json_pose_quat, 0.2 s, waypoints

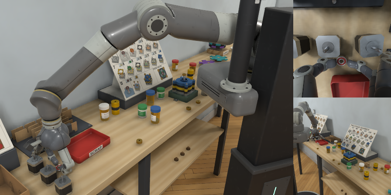R 131 695 11, 0 0 -100, 87 49 0, 28, tips 0 -27 158, 30 119 162, 0 24 160, -30 125 157. Base. Camera -662 644 647, 85 -29 -44, -32 -95 1
{"arm": {"position": [0.131, 0.695, 0.011], "rotation": [0.000, -0.507, -0.862, -0.001], "gripper": 0.028, "thumb": [0.000, -0.027, 0.158], "index": [0.030, 0.119, 0.162], "middle": [0.000, 0.024, 0.160], "ring": [-0.030, 0.125, 0.157]}, "base": [0.000, 0.000, 0.000]}

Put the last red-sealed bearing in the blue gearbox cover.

{"arm": {"rotation": [0.001, -0.507, -0.862, -0.002], "gripper": 0.021, "thumb": [0.000, -0.024, 0.158], "index": [0.030, 0.124, 0.156], "middle": [0.000, 0.019, 0.160]}}
